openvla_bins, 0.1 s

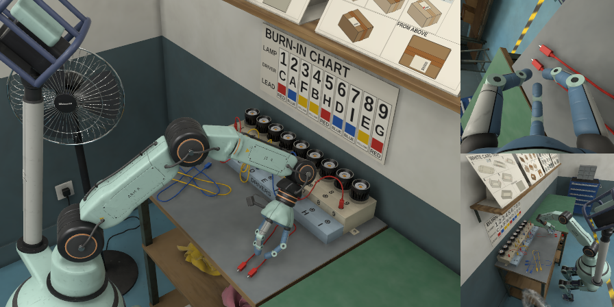R 88 276 1533, -43 90 -1, 46 22 86, 20, tips 0 -18 146, 15 9 147, -15 9 146. Base. Camera 1161, 0 -82 -57

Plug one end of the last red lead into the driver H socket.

126 131 127 128 128 128 36 128 128 128 128 128 128 128 128 128 128 128 128
